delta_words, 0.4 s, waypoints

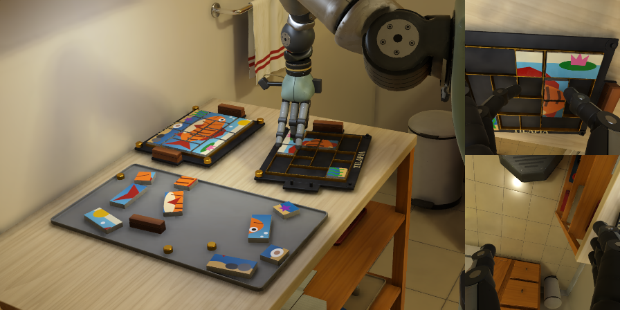R 491 575 1383, 0 100 0, -97 0 25, 126, tips 0 -75 145, 23 74 147, 0 74 147, -23 74 147. L 121 715 1544, 0 100 0, 34 0 94, 57, tips 0 38 145, 23 -99 132, 0 -37 146, -23 -97 134. Base. Camera 1632, -3 45 89, 100 6 0

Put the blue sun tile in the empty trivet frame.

R left 1 tipaway 0 L left 135 down 2 near 88 cw 8 open 1t500500500i500498498m500500500r500495496
